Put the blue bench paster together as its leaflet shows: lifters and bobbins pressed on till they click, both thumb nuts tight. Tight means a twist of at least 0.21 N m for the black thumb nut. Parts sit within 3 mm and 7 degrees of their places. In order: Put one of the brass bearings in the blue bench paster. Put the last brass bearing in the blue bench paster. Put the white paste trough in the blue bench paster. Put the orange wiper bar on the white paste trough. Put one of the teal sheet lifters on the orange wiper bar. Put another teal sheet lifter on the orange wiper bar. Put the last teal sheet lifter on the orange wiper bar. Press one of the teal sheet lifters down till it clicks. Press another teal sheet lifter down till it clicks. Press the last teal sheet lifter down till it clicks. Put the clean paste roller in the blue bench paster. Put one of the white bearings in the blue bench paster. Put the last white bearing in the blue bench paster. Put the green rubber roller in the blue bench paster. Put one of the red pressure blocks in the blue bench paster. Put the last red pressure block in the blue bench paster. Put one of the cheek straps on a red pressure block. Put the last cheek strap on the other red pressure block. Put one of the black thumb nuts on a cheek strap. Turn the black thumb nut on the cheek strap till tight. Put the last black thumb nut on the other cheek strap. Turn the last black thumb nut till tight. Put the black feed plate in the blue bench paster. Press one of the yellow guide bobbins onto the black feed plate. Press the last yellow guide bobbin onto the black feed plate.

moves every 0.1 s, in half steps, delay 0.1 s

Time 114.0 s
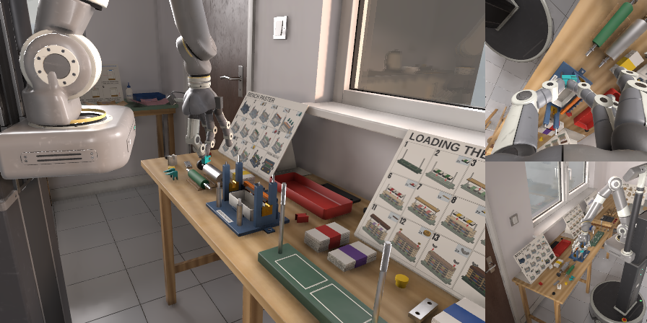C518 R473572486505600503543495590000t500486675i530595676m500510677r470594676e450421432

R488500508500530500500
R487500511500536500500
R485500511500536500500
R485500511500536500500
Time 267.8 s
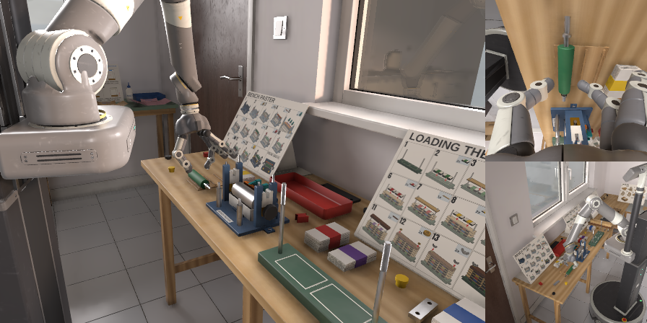C518 R462599528513598487587495549044t500465675i530618663m500532678r470625656e449448482

Ri500505496
Ri500504496
R500504500
R500516500
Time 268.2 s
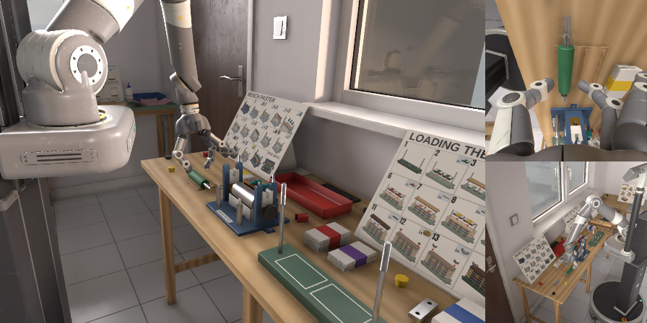C518 R462599528513598487587495549044t500465675i530623659m500532678r470625656e449448483

R500530500
R500538500500498500500
R500536502
R500526500
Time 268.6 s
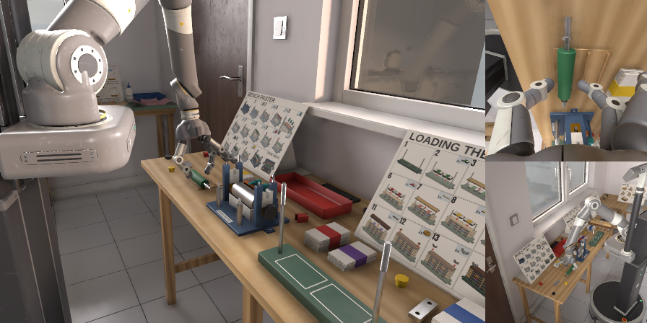C518 R462605528513598487587495550044t500465675i530624657m500532678r470625656e450452486

R500518500t500505500m500494500
Rt500511500m500488500
hold
Rt500509501m500495500
